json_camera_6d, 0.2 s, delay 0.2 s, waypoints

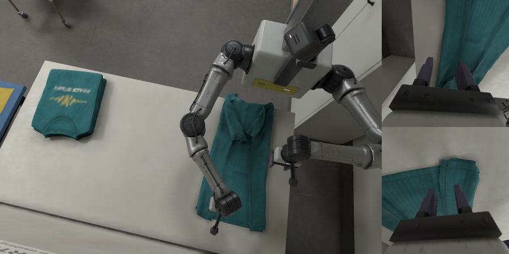R 110 350 1034, -17 38 91, -97 -25 -7, 38. L 360 151 974, -6 45 89, -98 -21 4, 50. Base. Camera 1138, 3 -34 -94
{"right": {"position": [0.110, 0.350, 1.034], "rotation": [-0.198, 0.889, -0.413, -0.966, -0.249, -0.074], "gripper": 0.038}, "left": {"position": [0.360, 0.151, 0.974], "rotation": [-0.207, 0.866, -0.456, -0.976, -0.212, 0.039], "gripper": 0.050}, "base": [0.000, 0.000, 0.000]}

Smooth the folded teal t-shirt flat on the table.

{"right": {"position": [0.109, 0.360, 1.062], "rotation": [-0.197, 0.887, -0.418, -0.965, -0.251, -0.078], "gripper": 0.034}, "left": {"position": [0.359, 0.151, 0.974], "rotation": [-0.207, 0.864, -0.459, -0.977, -0.210, 0.045], "gripper": 0.050}, "base": [-0.001, 0.000, 0.000]}
